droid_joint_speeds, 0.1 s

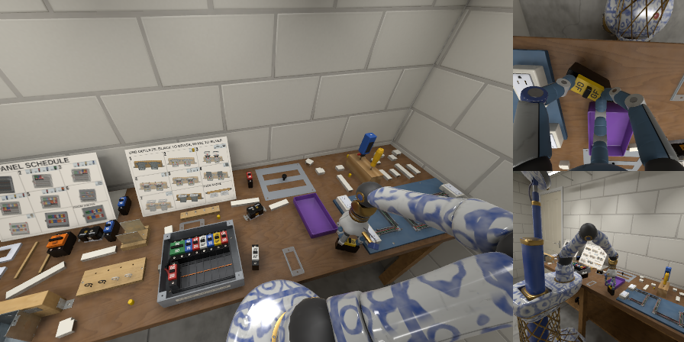R joints 105 48 71 125 -60 55 -59, 302 -279 944, 0 0 -100, 47 88 -1, 28, tips 0 -46 148, 6 8 146, -7 8 146. Torso joints 593. Base. Camera 21 130 1624, 72 -18 -67, -25 -97 0

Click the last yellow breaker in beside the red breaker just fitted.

[0.08, -0.09, 0.14, 0.00, 0.14, 0.07, -0.07, 0.91, 0.000, 0.000, 0.000, 0.000, 0.000, 0.000, 0.000, 0.000, 0.000, 0.001, 0.000, 0.000, 0.00]
